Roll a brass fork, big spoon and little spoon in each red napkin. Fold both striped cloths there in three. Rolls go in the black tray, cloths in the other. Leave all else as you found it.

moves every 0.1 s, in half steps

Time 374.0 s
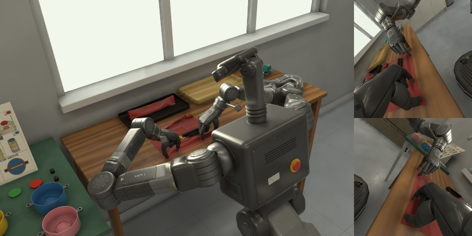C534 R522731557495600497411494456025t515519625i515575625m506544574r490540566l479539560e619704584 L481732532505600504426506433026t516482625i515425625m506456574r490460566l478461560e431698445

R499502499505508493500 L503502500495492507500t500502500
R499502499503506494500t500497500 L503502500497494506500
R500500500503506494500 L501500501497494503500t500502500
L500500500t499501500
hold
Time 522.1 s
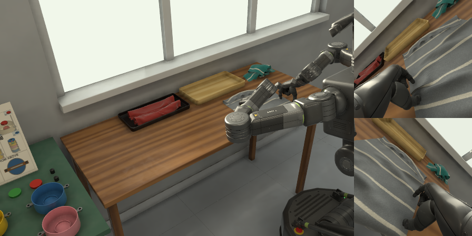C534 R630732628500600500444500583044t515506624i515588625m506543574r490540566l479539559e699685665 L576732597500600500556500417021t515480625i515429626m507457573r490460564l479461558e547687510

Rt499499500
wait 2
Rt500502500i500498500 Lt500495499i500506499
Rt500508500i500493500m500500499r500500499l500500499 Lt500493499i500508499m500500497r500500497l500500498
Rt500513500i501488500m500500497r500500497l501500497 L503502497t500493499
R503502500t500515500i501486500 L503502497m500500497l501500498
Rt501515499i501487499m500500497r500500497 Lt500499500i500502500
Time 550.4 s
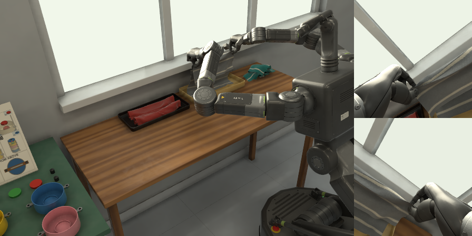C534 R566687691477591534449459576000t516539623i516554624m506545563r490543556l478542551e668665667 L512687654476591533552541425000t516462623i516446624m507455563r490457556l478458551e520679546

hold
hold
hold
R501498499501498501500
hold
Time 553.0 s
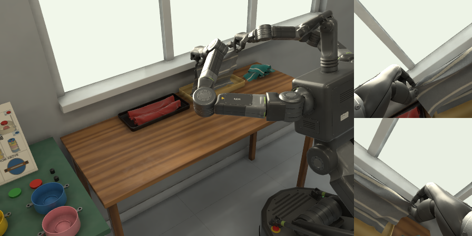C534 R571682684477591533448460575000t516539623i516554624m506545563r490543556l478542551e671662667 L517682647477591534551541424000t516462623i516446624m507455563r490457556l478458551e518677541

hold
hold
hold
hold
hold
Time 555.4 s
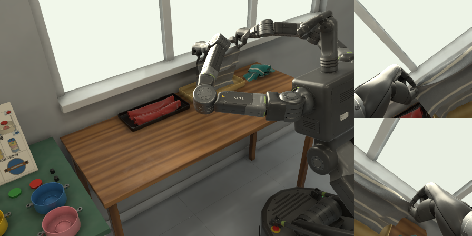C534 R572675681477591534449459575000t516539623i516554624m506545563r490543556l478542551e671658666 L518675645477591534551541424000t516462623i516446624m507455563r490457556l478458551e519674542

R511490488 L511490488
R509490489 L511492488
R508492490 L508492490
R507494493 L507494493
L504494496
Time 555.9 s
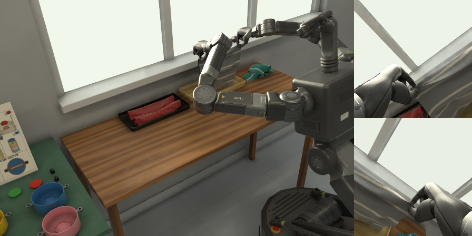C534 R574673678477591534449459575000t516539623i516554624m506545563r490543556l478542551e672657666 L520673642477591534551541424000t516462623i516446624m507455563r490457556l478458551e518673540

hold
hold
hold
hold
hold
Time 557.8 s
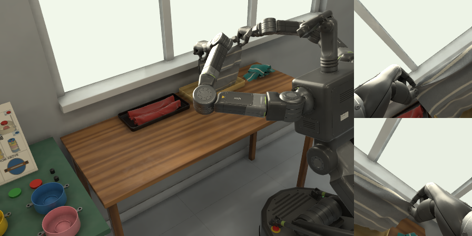C534 R574672678477591534449459575000t516539623i516554624m506545563r490543556l478542551e672656666 L520673642477591534551541424000t516462623i516446624m507455563r490457556l478458551e518673540

R503486497 L504496499500500497500
R504488499e500490497 L504496499
R504490499
R504492499 L503498497
hold
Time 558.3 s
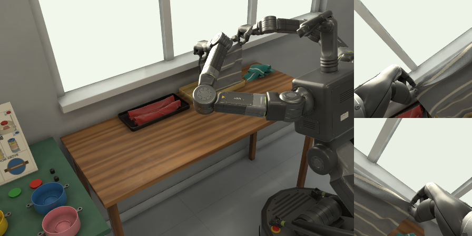C534 R574669678477591534449459575000t516539623i516554624m506545563r490543556l478542551e672655665 L521673642478591534551541424000t516462623i516446624m507455563r490457556l478458551e518673540

L503498497
hold
hold
hold
hold
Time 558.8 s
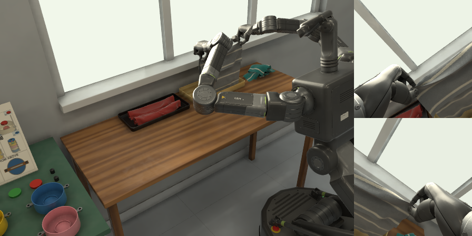C534 R574669678477591534449459575000t516539623i516554624m506545563r490543556l478542551e672655665 L521673641478591534551541424000t516462623i516446624m507455563r490457556l478458551e518673540

hold
R501500499 L500500500
R499506499 L499504501
R496512501 L496510501500500503500
R494516503499498501500 L493514501
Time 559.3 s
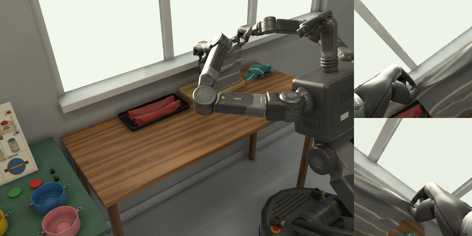C534 R574670677477591534449459575000t516539623i516554624m506545563r490543556l478542551e672655666 L520674642477591534551541424000t516462623i516446624m507455563r490457556l478458551e518674539

R493516507 L491516505
R491516511 L489514512
R489514515 L491512517e502498509
R491514517 L489512518e502500509
R491512517 L491510517
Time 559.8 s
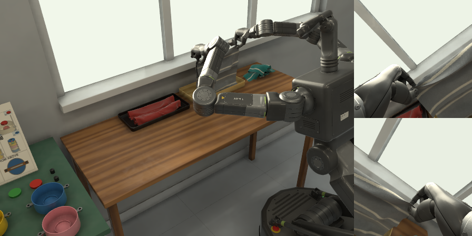C534 R571675680476591533448459575000t516539623i516554624m506545563r490543556l478542551e670658666 L517678645477591534551541424000t516462623i516446624m507455563r490457556l478458551e518675540

R491512517 L491512517
R489512518 L491512517
R491514519 L491512517
R491516517 L491512517
R492516515 L492514515
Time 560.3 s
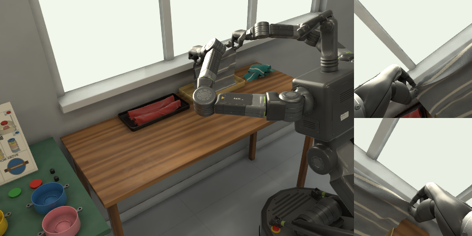C534 R567679685477591533448459575000t516539623i516554624m506545563r490543556l478542551e669661666 L514682649477591534551541424000t516462623i516446624m507455563r490457556l478458551e519677542

R492514515 L492516515
R492514515 L492516515
R492516515 L492516515
R492516515 L492514515
R492516515 L492514515
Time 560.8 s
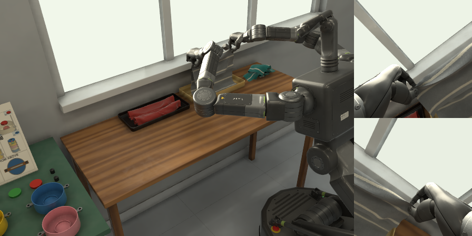C534 R565683689477591533448459575000t516539623i516554624m506545563r490543556l478542551e667664666 L511686653477591534551541424000t516462623i516446624m507455563r490457556l478458551e519679545

R492516515 L492514515
R491516514 L494516514
R492516515e490504498 L492516512
R494514514 L494514514
R495510512 L492510512
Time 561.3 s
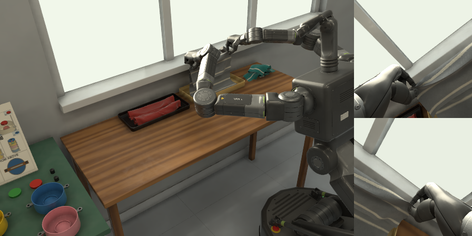C534 R562688693477591533448459575000t516539623i516554624m506545563r490543556l478542551e665665666 L509691656477591534551541424000t516462623i516446624m507455563r490457556l478458551e520681547

R497510508 L495508510
R498506507 L498506507
hold
R501498501
hold
hold
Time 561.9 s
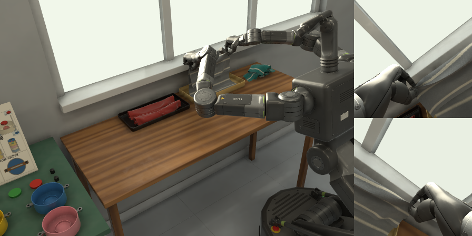C534 R561690695476591533448459575000t516539623i516554624m506545563r490543556l478542551e664667666 L507693658477591534551541424000t516462623i516446624m507455563r490457556l478458551e520682548

L501496499
hold
hold
L501496499
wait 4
R503500500
R501502501501500501500 L501500501501498501500
R500506503 L500504503503498503500
R500508503504500502500 L501508504503500503500
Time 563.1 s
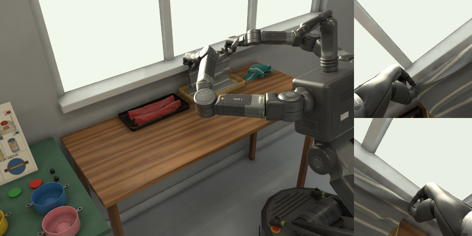C534 R560690695476591534449458575000t516539623i516554624m506545563r490543556l478542551e664667666 L507693659476591534551542425000t516462623i516446624m507455563r490457556l478458551e520682548

R500510503504500502500 L501506504503500503500
R500508503504500502500 L500506503504500502500
R500508506503500503500 L498506504504500502500
R500508506503500503500 L498506504504500502500
R500510506503502503500 L500506506503500503500
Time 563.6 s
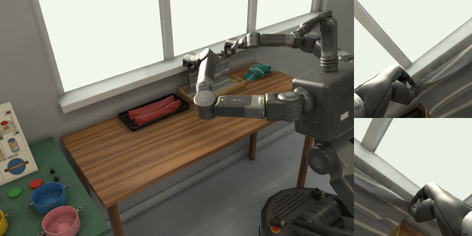C534 R560693696474589537449455574000t516539623i516554624m506545563r490543556l478542551e664669666 L506696660475589537551545426000t516462623i516446624m507455563r490457556l478458551e520684548

R500510503504502502500 L501506504503500503500e500502500
R500508503506500503500 L500506503503500503500
R500508503 L498506504504500502500
R500508506503500503500 L498506504506500503500
R500508506503500503500 L500506506
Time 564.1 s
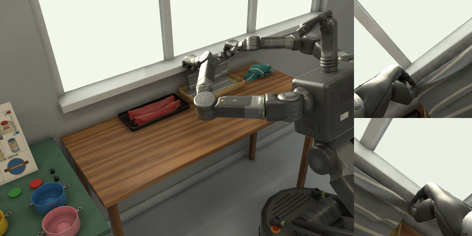C534 R559696698473588539450452573000t516539623i516554624m506545563r490543556l478542551e664672666 L505698661473588539550548428000t516462623i516446624m507455563r490457556l478458551e520686548

R500508503504500502500 L500506503503500503500
R500508503504500502500 L501506504503500503500
R500508503503500503500 L500506503503500503500
R500508506503500503500 L500506506504500502500
R500508506503500503500 L498506504504500502500
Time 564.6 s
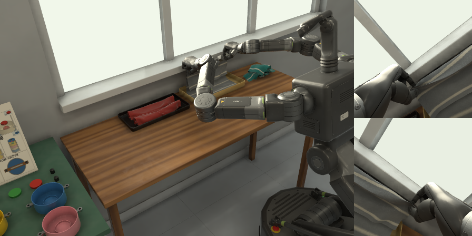C534 R558698699471586542451450571000t516539623i516554624m506545563r490543556l478542551e664674666 L505700663471586542549551429000t516462623i516446624m507455563r490457556l478458551e520687548

R498508504506500503500 L498508504504500502500
R498508504 L498506504504500504500
R498510504504500502500e496504498 L498506504
R500510506503502503500 L501506504503500503500
R501508504503502503500 L500506503504500502500
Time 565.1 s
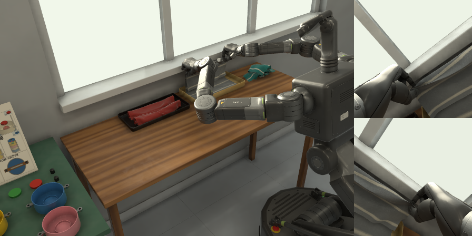C534 R557701700470584545452446570000t516539623i516554624m506545563r490543556l478542551e663675666 L503702664469584544547554430000t516462623i516446624m507455563r490457556l478458551e521690548

R501508504503500503500 L498506504504500502500
R500508503504500502500 L498506504504500502500
R498510504504500502500 L500506506503500503500
R498508504504500502500 L501506504503500503500
R501508504503500503500 L500506503503500503500
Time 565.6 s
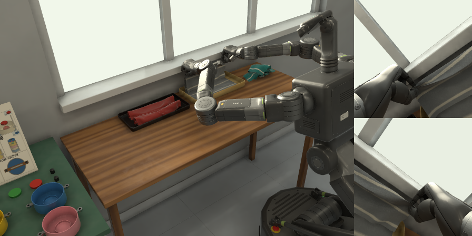C534 R556704702469582547454443568000t516539623i516554624m506545563r490543556l478542551e663678666 L503704666468582547546557432000t516462623i516446624m507455563r490457556l478458551e521692548

R503504503503500503500
hold
L503496500
hold
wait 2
R504500496 L504498496
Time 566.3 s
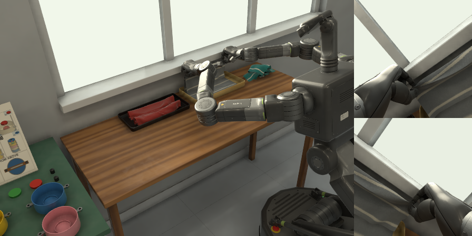C534 R556705702468581548454442568000t516539623i516554624m506545563r490543556l478542551e663679666 L502705666467582548546558433000t516462623i516446624m507455563r490457556l478458551e521693548

R506502492 L506500492
R511504488499500499500 L509504486
R512506484 L511506485499500499500
R514508482497500500500 L514508482
R514512482497500500500 L515510481
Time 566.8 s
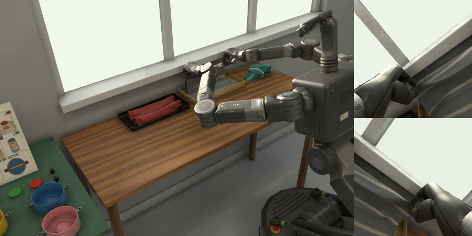C534 R558707699468582547454443568000t516539623i516554624m506545563r490543556l478542551e664680667 L504707663468582547546557432000t516462623i516446624m507455563r490457556l478458551e521693546

R515514481496500498500 L515514481499500499500
R515514481496500496500e507500502 L515512481496500496500
R515514481494500497500e507498502 L515514481494500497500
R514512482496500498500 L514514482494500497500
R514514482496500498500 L514516482
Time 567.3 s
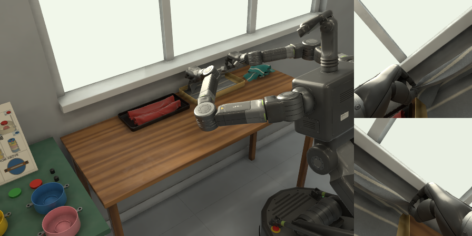C534 R561711695470584544453446570000t516539623i516554624m506545563r490543556l478542551e667680667 L508711658470584545548554431000t516462623i516446624m507455563r490457556l478458551e520695542

R514514482496500496500 L514512482496500498500e496496490
R514514482496500496500 L514512482494500497500
R514514482494500497500 L514512482
R514514482 L514514482496500496500
R514514482496500498500 L514516482494500497500
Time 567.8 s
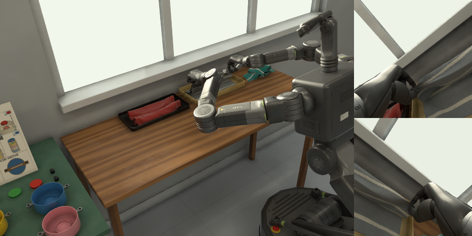C534 R564715690472587541452450572000t516539623i516554624m506545563r490543556l478542551e668682668 L511716654472587541549550429000t516462623i516446624m507455563r490457556l478458551e520695539

R514514482496500496500 L515514484494500497500
R514516482494500497500 L515514484496500498500
R514514482494500497500 L514514482496500498500
R514514482 L514514482494500497500
R513512485497500497500e503500500 L512514484
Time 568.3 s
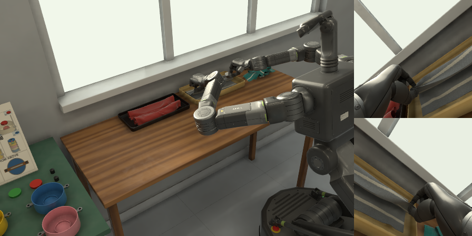C534 R567720685474589538450454574000t516539623i516554624m506545563r490543556l478542551e669684668 L514720649474589538550546427000t516462623i516446624m507455563r490457556l478458551e520696536

R512512486497500497500e503498500 L512510486497500497500
R511508488496500498500 L511508488
R508506490 L508504490499500499500
hold
hold
R503498500 L503498500
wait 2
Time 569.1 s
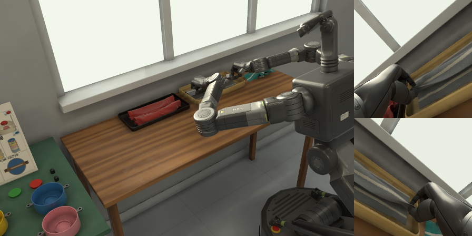C534 R569722683475590536450457575000t516539623i516554624m506545563r490543556l478542551e670684668 L515722647475590537551544426000t516462623i516446624m507455563r490457556l478458551e520696534

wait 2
R503498497499500499500 L503498497497500500500
R504500496 L503500497
R504502496499500499500 L504500496496500498500
R506504495496500498500 L504502496
R506504495494500497500 L506502495496502498500
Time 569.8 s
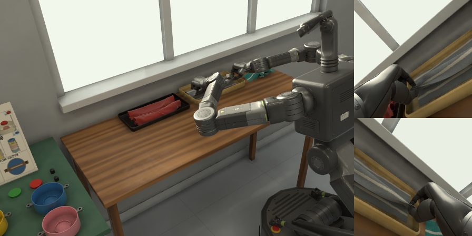C534 R569723683477591534449459576000t516539623i516554624m506545563r490543556l478542551e670684668 L516723646476591534551542425000t516462623i516446624m507455563r490457556l478458551e520696534

R506504495494500497500 L506504495494502497500
R506504495497500497500 L506504495494500497500
R506506495497500497500 L506504495494500497500
R506506495494500497500 L506504495494500497500
R506504495 L505502493
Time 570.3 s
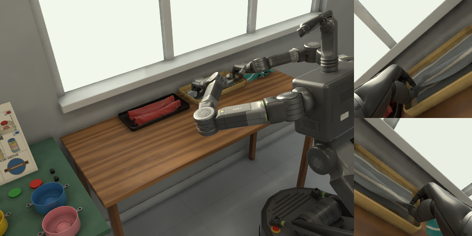C534 R570725681480593530448463577000t516539623i516554624m506545563r490543556l478542551e670684668 L517725645479593530552537423000t516462623i516446624m507455563r490457556l478458551e519695534

R504502496496500498500 L504502496497500497500
R504502496 L504502496
L503498497499500499500
hold
hold
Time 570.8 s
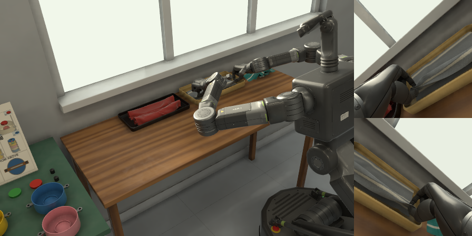C534 R571726681480594529448465578000t516539623i516554624m506545563r490543556l478542551e670685668 L517726644481594529552535422000t516462623i516446624m507455563r490457556l478458551e519695534

hold
L503496500
R503496500 Li502509497
R503494500t500505499i500496499m500500502r500499502l500499501 L501494501t500495499i501505498m500500502r500501502l500501501
Rt500497501i500503501m500499504r500499504l500499503 Lt500501500i500498500m499500504r500502506l500501503
R501494499t500490501i499510501m500499509r500497507l501497506 L501494501t499508501i498490501m499501506l501503506
R500494500t500493501i499507501m500499506r500498508l501498507 Lt499505501i499493501m500502508l501502507
Rt500490501i499510501 L503494500t500510501i499490501m500501506r500500502
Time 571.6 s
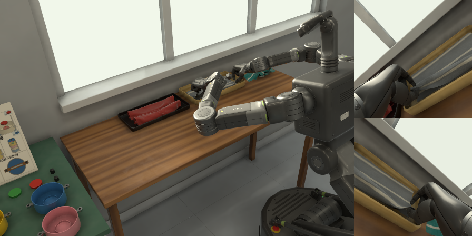C534 R570725681480594529448465578005t516532624i516561625m506544570r490540563l479539557e670684668 L517725645480594529552535422005t515467624i516439625m506456570r490459562l479461557e519695535

Rt499493501i499507501m500500502r500500502 Lt500508500i499492500m500501504r500500502
R503496500m500500502r500500501l500500501 Lt500506500i499494500m500500502r500500502
Rt500497500m500500502 L503496500r500500502
Rm500500502 Lr500500502
Rm500500502
hold
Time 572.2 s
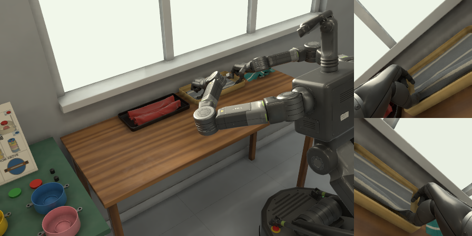C534 R570725681480594529448465578015t515525624i515568626m506543574r490540566l479539559e670684668 L517725645480594529552535422016t515475624i515432626m507456574r490459565l479461559e519695535

L500498497r500500501
R506496500 L499496496
R510496505 L495494494
R514494506 L493494493
R515494508 L489494491
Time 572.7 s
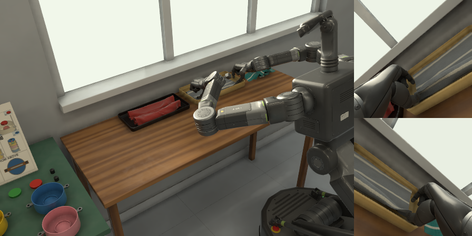C534 R572724682480594529448465578015t515525624i515568626m506543574r490540566l479539559e672684669 L515724644480594529552535422016t515475624i515432626m507456574r490459566l479461559e519695533

R515492508 L488492489
R517490509 L486490488
R517490509 L486490488
R515490508e514488504 L488490489
R515488508 L491488490
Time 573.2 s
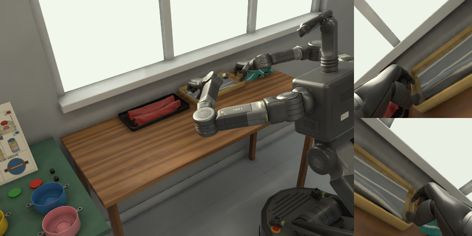C534 R575722684480594529448465577015t515525624i515568626m506543574r490540566l479539559e675683669 L512723641481594529552535422016t515475624i515432626m507456574r490459566l479461559e519693530

R515486505 L491484490
R514486504 L493484490
R511486503 L496486493
R508488503 L497488494
hold
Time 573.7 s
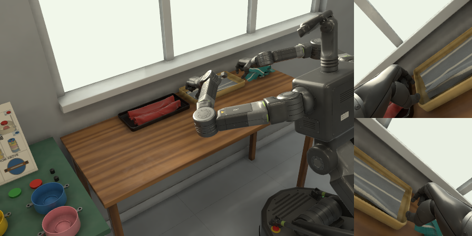C534 R577720685480594529448465578015t515525624i515568626m506543574r490540566l479539559e678681670 L510720639480594529552535422016t515475624i515432626m507456574r490459566l479461559e518692528

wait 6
L503498500
hold
hold
hold
R504492499 L506488500t500501500i500499500e498490504
R504486499t500498500i500501500 L510478502t500502500i500497500
R504480499 L514464504t500503500
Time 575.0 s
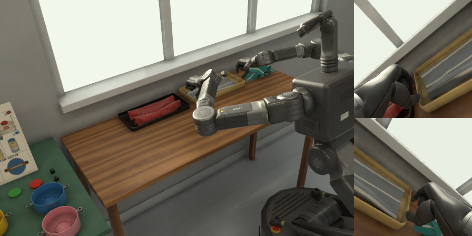C534 R578719685480594529448465578016t515525624i515569626m506543574r490540566l479539559e678680670 L510718640480594529552535422017t515476624i515431626m507456574r490459566l479461559e518690528

R504476499i500501500 L521460505
R504472499t500498500i500502500 L531456513497500500500t500503500i500498500
R506470497 L542460519494500497500i500498500
R507470496t500498500i500503499 L548468524493500495500i500498500
R509468495499500499500i500501499 L553476525492500494500t500502500i500498500
